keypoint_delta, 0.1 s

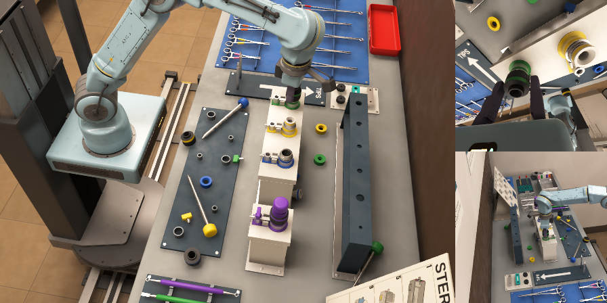R 154 755 792, 0 100 -1, -43 -1 -90, 44. Base. Camera 917, 0 77 63, 100 0 0

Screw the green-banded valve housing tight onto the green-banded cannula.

R509500497472500507529500495 B500500500
